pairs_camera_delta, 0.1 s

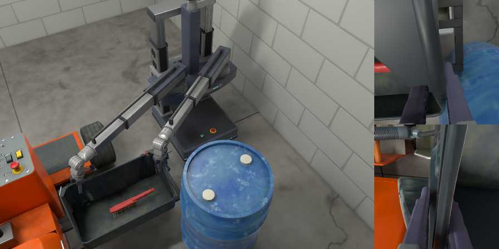R -595 360 1828, -17 70 70, 49 67 -56, 16. L -147 258 1920, 0 64 77, 87 -38 32, 18. Camera 2187, 0 -65 -76

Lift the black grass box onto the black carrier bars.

R: position x=-1 y=+18 z=+20 rotation rx=-0.1 ry=-0.1 rz=+0.0 grip=-16 | L: position x=+1 y=+18 z=+20 rotation rx=+0.0 ry=+0.0 rz=-0.1 grip=-18
